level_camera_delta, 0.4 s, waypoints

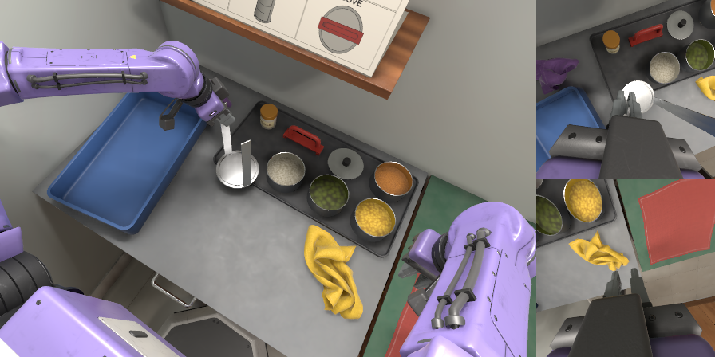R 278 559 97, 0 100 -1, 80 0 -61, 20. L -74 600 461, 37 91 21, 49 1 -87, 7. Base. Camera 798, 4 89 45, 100 -4 0

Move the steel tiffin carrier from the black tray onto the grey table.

R407541605500522500500 L510500438500561500493 B500500500
